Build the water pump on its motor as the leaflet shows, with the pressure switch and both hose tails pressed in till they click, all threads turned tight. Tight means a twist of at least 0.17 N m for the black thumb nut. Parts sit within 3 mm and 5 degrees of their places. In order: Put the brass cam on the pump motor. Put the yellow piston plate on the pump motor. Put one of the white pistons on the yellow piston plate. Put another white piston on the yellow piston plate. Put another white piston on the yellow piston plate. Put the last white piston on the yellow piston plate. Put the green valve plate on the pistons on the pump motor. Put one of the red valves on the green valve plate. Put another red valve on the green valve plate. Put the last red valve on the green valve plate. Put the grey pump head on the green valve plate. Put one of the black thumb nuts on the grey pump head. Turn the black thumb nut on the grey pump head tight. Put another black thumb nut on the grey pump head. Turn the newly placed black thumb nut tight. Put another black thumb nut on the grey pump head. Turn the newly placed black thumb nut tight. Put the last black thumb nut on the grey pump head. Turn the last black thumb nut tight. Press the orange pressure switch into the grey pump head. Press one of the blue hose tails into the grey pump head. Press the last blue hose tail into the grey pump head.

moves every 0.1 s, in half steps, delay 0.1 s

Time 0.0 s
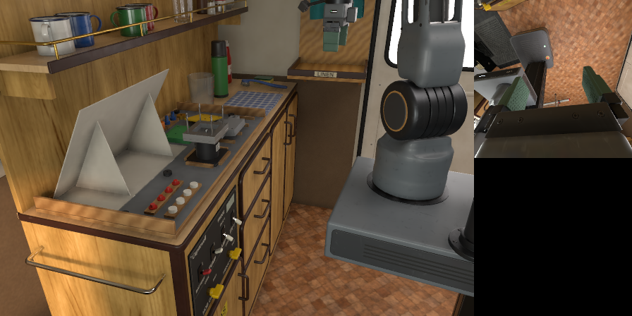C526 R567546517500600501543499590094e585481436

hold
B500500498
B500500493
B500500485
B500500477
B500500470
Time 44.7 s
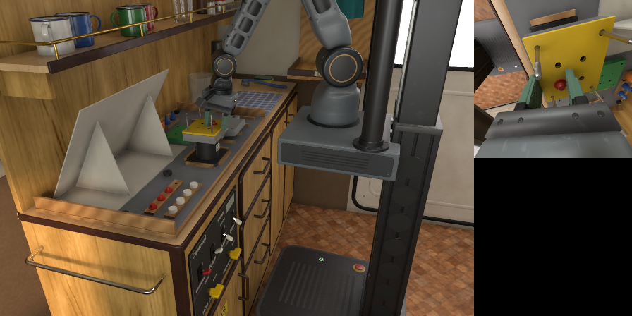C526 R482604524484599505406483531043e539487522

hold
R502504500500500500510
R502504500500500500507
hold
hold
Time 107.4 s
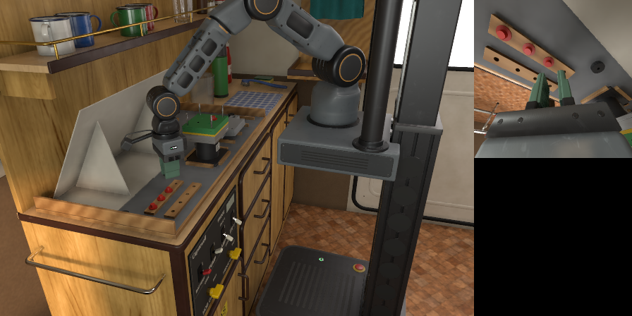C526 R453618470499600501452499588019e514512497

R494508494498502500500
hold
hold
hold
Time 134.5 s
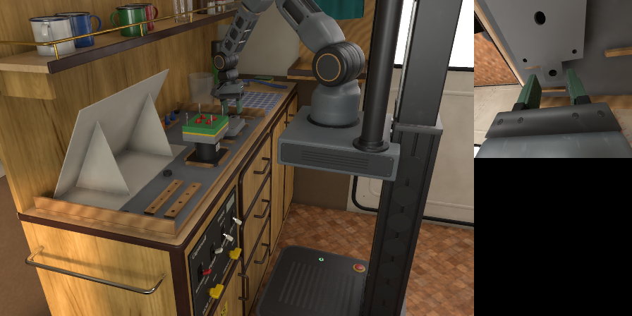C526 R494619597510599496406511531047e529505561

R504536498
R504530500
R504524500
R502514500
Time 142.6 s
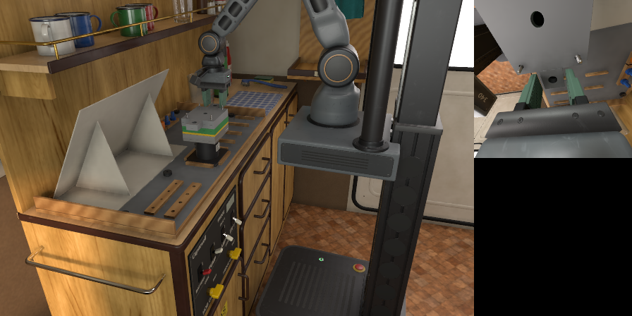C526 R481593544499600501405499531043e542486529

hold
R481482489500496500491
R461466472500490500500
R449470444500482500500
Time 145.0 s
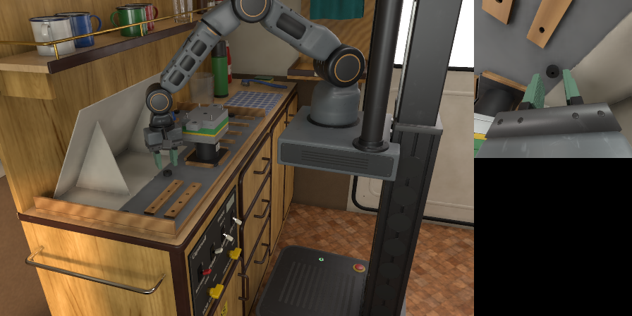C526 R447621494499600500411499455034e508515507

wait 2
R500520502
R500540502
R500542500
R500530500
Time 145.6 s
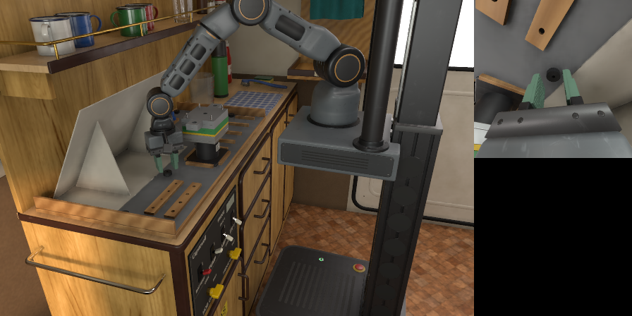C526 R447625494499600500411499455034e507517507

R502514500
hold
R500500500
hold
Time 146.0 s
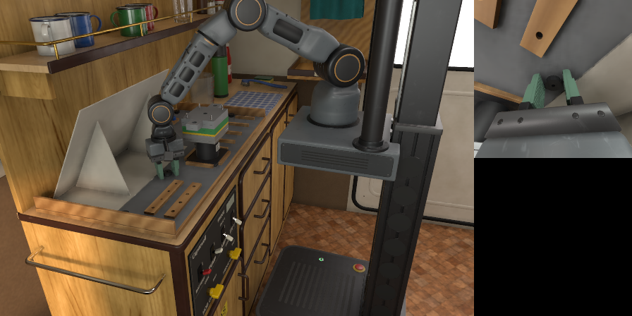C526 R447629494499600500411499455034e505520507

R500500500500500500485
hold
hold
hold
hold
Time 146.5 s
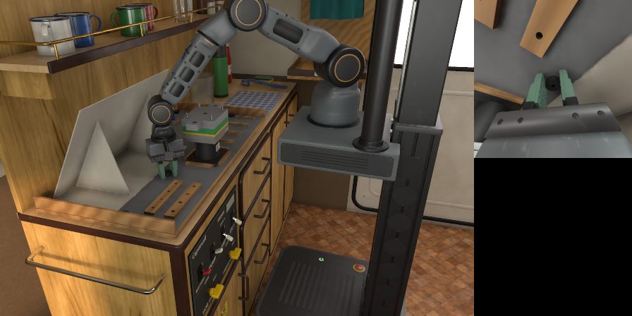C526 R447630494499600500411499455024e505520507

hold
R500500500500500500494
hold
R500498500
R500486500
R500470500
R502444494
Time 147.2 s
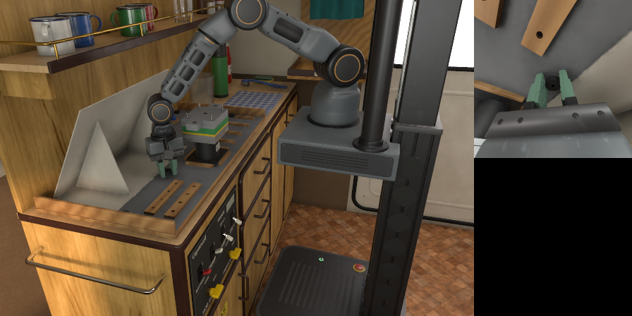C526 R447627494499600500411499455024e506519507

R505422486
R509406484500502500500
R513402487500504498500
R518402501500504498500
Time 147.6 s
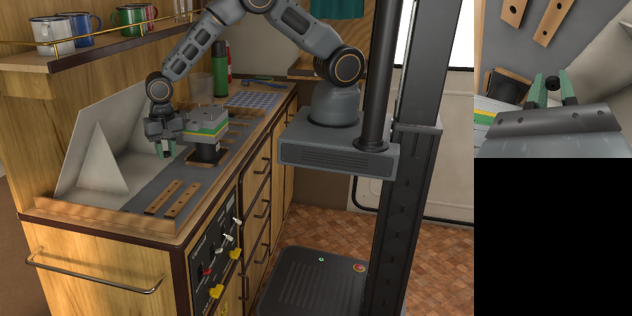C526 R448610491499600500410499456024e512510507

R523404521
R528412543500502500500
R531426561
R534446577500502498500
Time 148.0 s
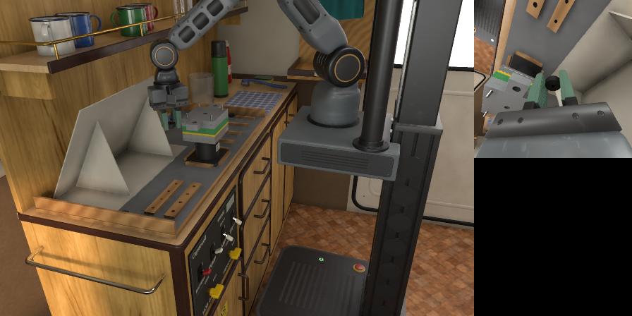C526 R454591497499600500410499457024e523498511

R534464587500502498500
R528482577
R519494559
R510500534
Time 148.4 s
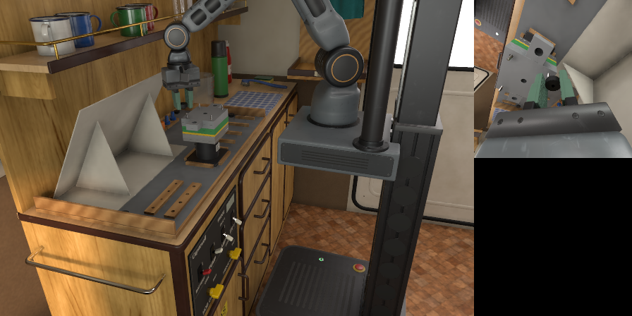C526 R461584513499600500409499458024e532491519

hold
hold
hold
hold
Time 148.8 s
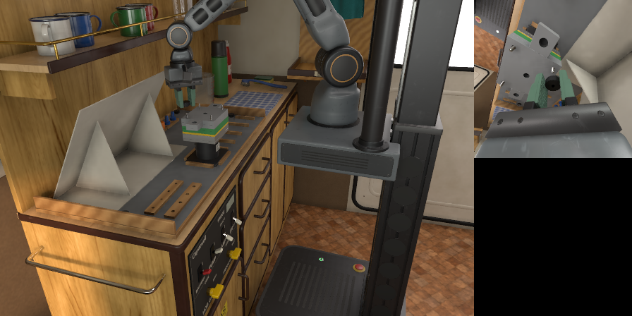C526 R461584516500600500409500458024e533490520

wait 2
R500514500
R500526502500500502500
R500524502
R500516500
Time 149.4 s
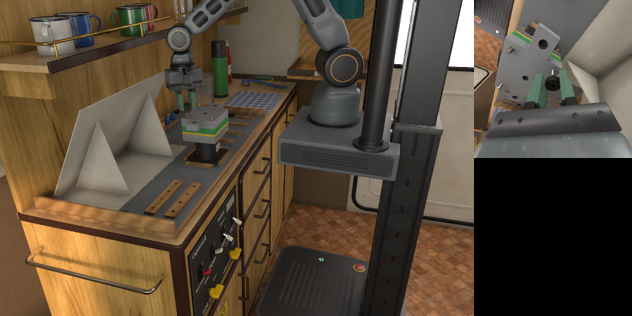C526 R461587516499600500409499458024e532491520

R502512500
R500512500
hold
R500502500
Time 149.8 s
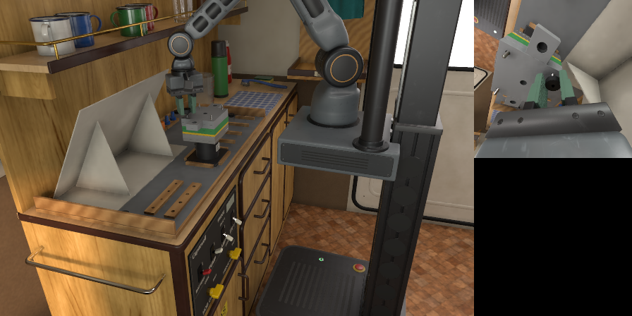C526 R461590516499600500409499458024e531491520

hold
hold
R500506500
R500514500500508500500
R500512500500546500500
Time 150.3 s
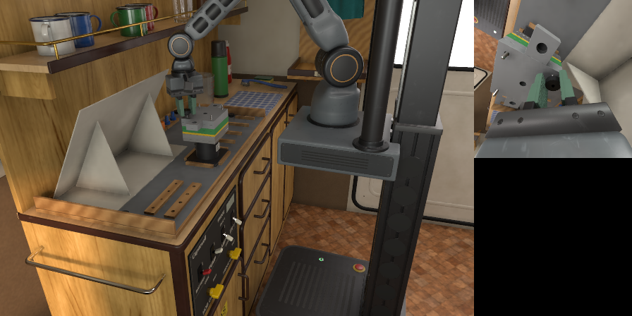C526 R461591516499600500409499458024e531492520

R500504500502586500500
R500502502502604500500
R502502502500608500500
R502502502500610500500
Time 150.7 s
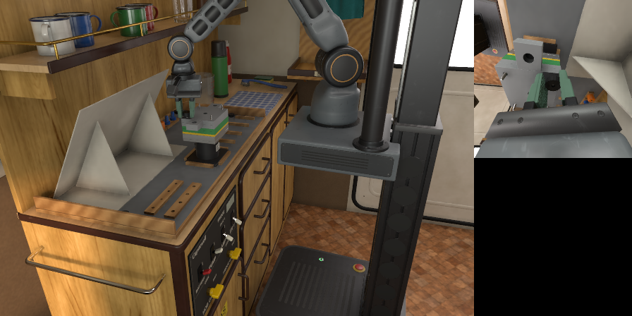C526 R461592516499600501400499509024e530492520

R502502502500610500500
R502502502500610498500
R502502502502610498500
R502502502502608500500
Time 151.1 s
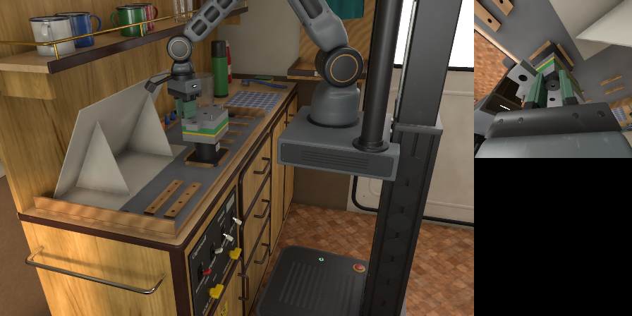C526 R461592516500600501438499578024e529492520

R502502500500608500500
R504502500500610500500
R504502500500610500500
R504502500500610498500
